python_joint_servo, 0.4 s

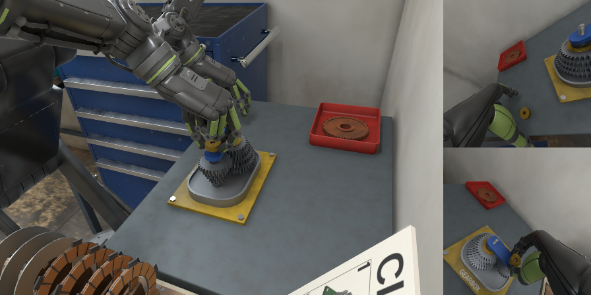R joints 94 20 -117 115 -138 66 -81, 440 -3 114, 0 0 -100, 97 23 0, 20, tips 15 29 124, 24 63 125, 6 64 125, -10 43 56, -22 42 51. L joints 72 56 -117 134 17 -83 117, 351 226 41, -1 -1 -100, -94 -35 1, 96, tips 16 12 123, 23 -102 126, 6 -106 125, -10 -40 66, -21 -39 59. Torso joints 463. Base. Camera 653 -393 410, -37 73 -57, 91 40 -8
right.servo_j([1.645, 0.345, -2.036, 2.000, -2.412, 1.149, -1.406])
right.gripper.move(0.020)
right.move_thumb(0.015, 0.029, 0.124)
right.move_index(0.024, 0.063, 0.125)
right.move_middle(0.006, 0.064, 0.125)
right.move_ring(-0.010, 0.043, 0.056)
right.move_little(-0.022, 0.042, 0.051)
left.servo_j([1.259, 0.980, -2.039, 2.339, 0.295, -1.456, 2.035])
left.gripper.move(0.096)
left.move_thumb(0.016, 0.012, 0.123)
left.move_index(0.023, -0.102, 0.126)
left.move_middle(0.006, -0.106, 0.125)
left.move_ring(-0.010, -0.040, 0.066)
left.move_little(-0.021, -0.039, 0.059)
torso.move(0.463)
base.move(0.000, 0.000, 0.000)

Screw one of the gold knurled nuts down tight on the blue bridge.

right.servo_j([1.646, 0.359, -2.040, 2.051, -2.427, 1.176, -1.381])
right.gripper.move(0.025)
right.move_thumb(0.015, 0.025, 0.124)
right.move_index(0.024, 0.067, 0.125)
right.move_middle(0.006, 0.068, 0.125)
right.move_ring(-0.011, 0.042, 0.056)
right.move_little(-0.022, 0.042, 0.050)
left.servo_j([1.254, 0.969, -2.039, 2.340, 0.284, -1.474, 2.042])
left.gripper.move(0.069)
left.move_thumb(0.015, -0.008, 0.124)
left.move_index(0.024, -0.088, 0.125)
left.move_middle(0.006, -0.089, 0.126)
left.move_little(-0.021, -0.039, 0.060)
